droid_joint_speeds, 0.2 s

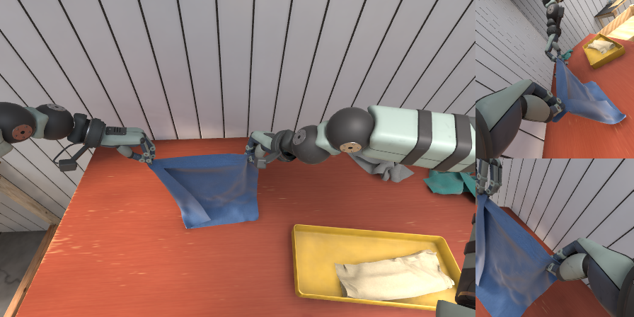R joints 112 43 75 120 45 19 -25, 502 -53 1085, 4 35 -93, 96 25 13, 0, tips 12 38 103, 19 43 106, 3 38 106, -11 38 102. L joints 116 59 60 93 32 -46 -101, 504 200 1090, -5 -30 -95, -30 91 -28, 0, tips 12 -40 102, 18 -40 105, 3 -41 107, -11 -38 102. Torso joints 802. Base. Head -3 50. Camera 132 -3 1531, 64 -3 -77, -5 -100 0

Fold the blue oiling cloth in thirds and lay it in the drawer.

[0.28, 0.05, 0.11, 0.19, 0.20, -0.13, 0.31, 1.00, 0.000, 0.000, 0.000, 0.000, 0.000, 0.000, 0.000, 0.000, 0.000, 0.000, 0.000, 0.000, 0.26, 0.10, 0.05, 0.13, 0.21, -0.10, 0.27, 1.00, 0.000, 0.000, 0.000, 0.000, 0.000, 0.000, 0.000, 0.000, 0.000, 0.000, 0.000, 0.000, 0.000, 0.000, 0.000, 0.00, 0.00, 0.00]
